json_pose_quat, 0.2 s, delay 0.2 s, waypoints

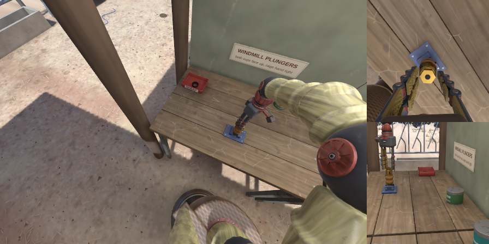R 496 304 1036, 0 0 -100, 99 -16 0, 43. Base. Camera 18 245 1715, 30 36 -88, 76 -65 0
{"arm": {"position": [0.496, 0.304, 1.036], "rotation": [0.001, -0.762, -0.647, 0.001], "gripper": 0.043}, "base": [0.000, 0.000, 0.000]}

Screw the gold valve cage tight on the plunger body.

{"arm": {"position": [0.496, 0.305, 1.036], "rotation": [0.001, -0.609, -0.793, 0.002], "gripper": 0.003}}
